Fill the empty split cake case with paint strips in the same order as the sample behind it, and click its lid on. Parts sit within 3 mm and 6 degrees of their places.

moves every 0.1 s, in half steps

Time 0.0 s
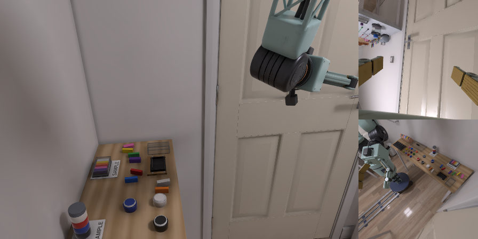C526 R603559449562529573425495566176e568423351

hold
R497504501501502503500
R490508502503504508500
R480516504505506516500
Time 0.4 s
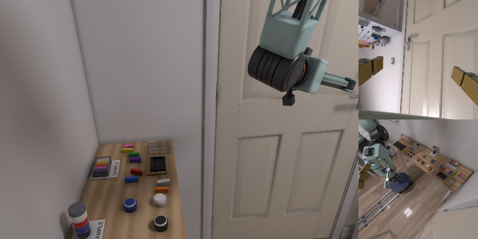C526 R602560449562531572427490567176e567423351

R471524505509510522500
R462532508509512527500
R455536509509514531500
R454534506510516534500
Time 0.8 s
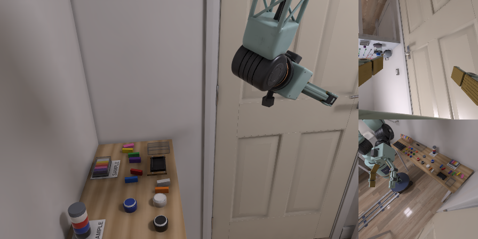C526 R594567451562538568438471573176e563425353

R450536506510514534500
R449536504508514533500
R445536502508514533500
R443534503510516534500
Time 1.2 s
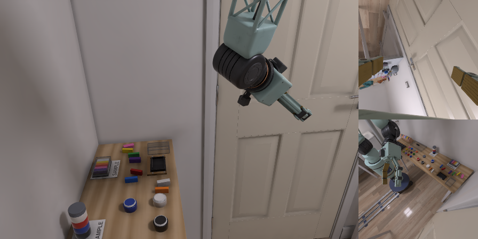C526 R582575451560547564457452576176e557427355

R442534505510516534500
R439534501508516533500
R437534500508514533500
R435534501508514533500
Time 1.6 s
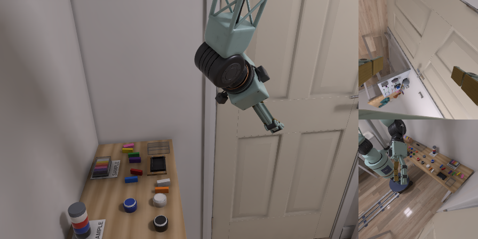C526 R569582452556556561480438576176e552429356

R434532498508516533500
R431532499506516532500
R429532499506516534500
R428532498506518534500
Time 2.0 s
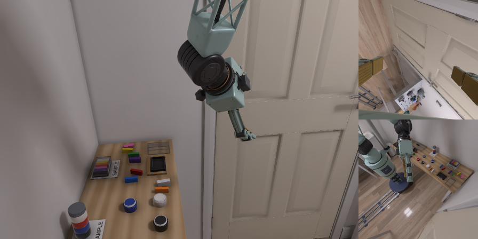C526 R554589451551565557506431572176e547431357

R426530497506518534500
R421528497506518532500
R422526495506518532500
R419526493506518534500
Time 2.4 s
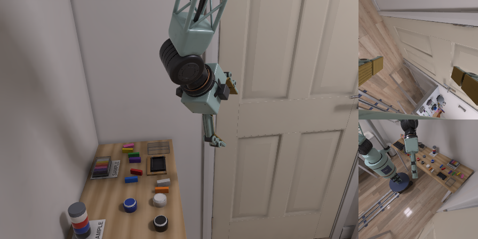C526 R537595450543572554533432565176e541433357

R419526491504518533500
R417524492504518533500
R415524491504518533500
R415520491504518533500
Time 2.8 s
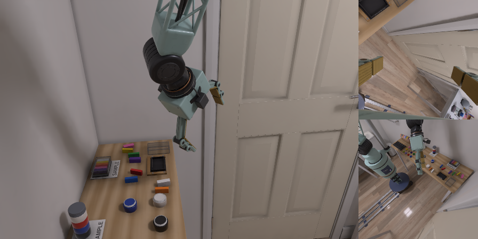C526 R519600448534579551557439556176e536436356

R413520491502518532500
R411520490501520534500
R410518489501520534500
R409514486501520534500
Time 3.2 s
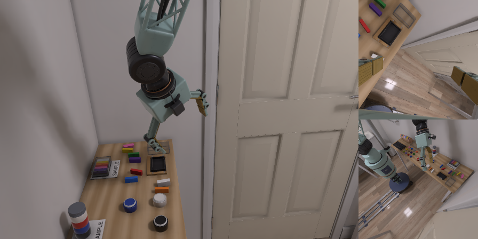C526 R499604446524584548578454543176e530438356

R407514485499520533500
R407512485499520533500
R405510484499520533500
R406508483497520532500
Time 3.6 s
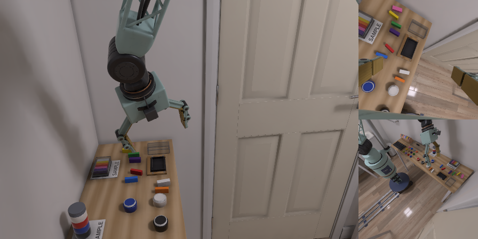C526 R479606442512588545592473528176e525440355

R403508483497520532500
R408506483497518532500
R410502482497518530500
R429502485497514525500
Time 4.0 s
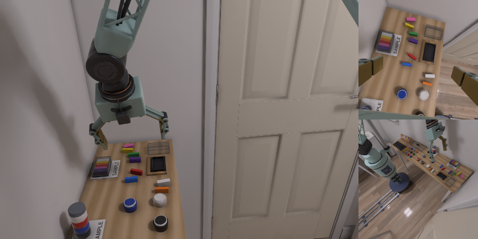C526 R459607439501590543599493513176e520442353

R449502490497510519500
R474500494498504513500
hold
hold
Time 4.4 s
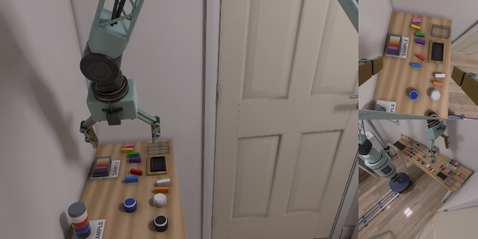C526 R454608437496591542600500510176e518443353

R502500501
R500500500500500500460
R501506507500500500460
R500514518502500501460
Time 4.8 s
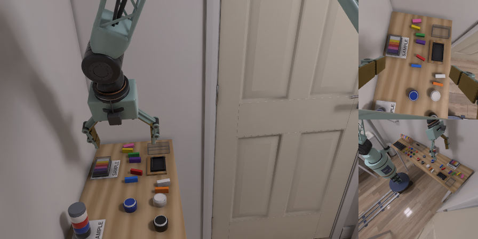C526 R454608438496590542600500510161e518443353

R498528539503502499460
R495540555504506500460
R493552572506506501460
R496556581508506502460
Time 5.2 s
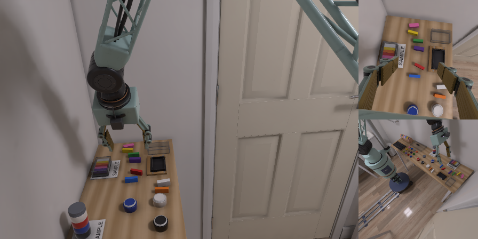C526 R453618451498589545600500506103e514451362

R495558582511506501460
R494560584511506501466
R494558580511506501500
R495554573510506503500
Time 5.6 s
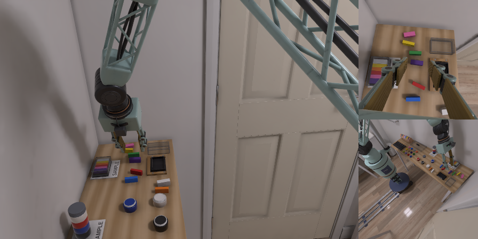C526 R452630468500587549600499501062e507464374

R495546555508504502500
R498538535508502502500
R500522513
hold
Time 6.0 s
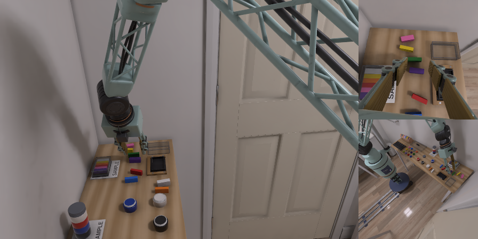C526 R452638474501586552600500499062e504472380

hold
R498498499
hold
R500502500
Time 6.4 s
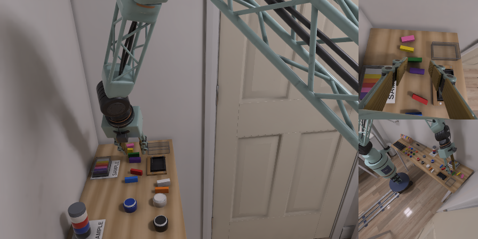C526 R452637474500585552600500500062e503472380

R500512500
R500522500
R500528500500498500500
R501524498
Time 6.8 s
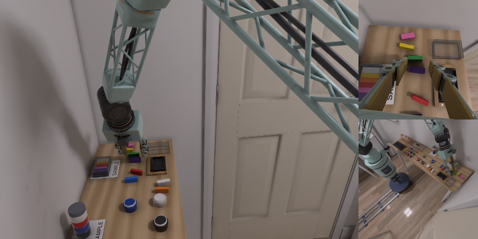C526 R452642474500585552600500500062e502474381

R501516498
R500506500
hold
hold
R500500500500500500479
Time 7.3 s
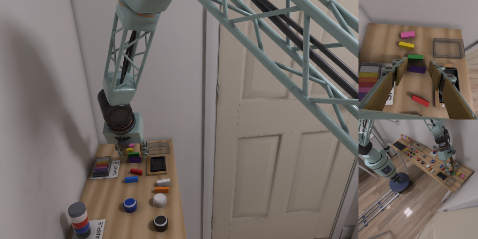C526 R452643474500585552600500500062e502475382

hold
hold
hold
hold
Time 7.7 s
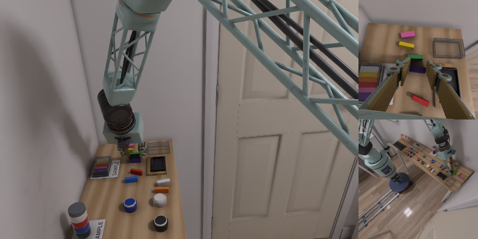C526 R452643474500585552600500500045e502475382

hold
R500496500
R500484500500500500495
R505468498
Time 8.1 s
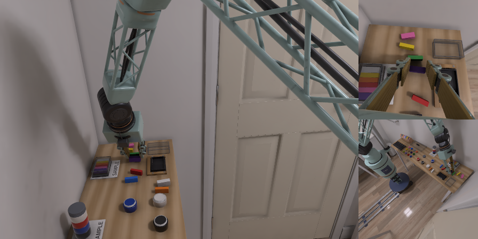C526 R452641474500585553600500501045e502475381

R521452488498498499500
R543448477498496499500
R567462459498492499500
R582486451500490500500
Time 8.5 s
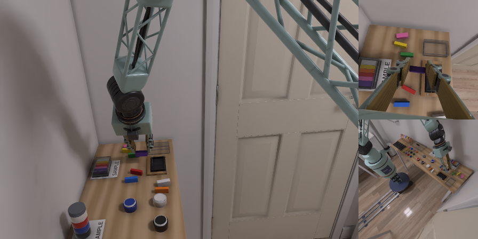C526 R462632468497585553600500505045e510464377

R587506451498492499500
R578514456496494498500
R553524470497496496500
R529526483
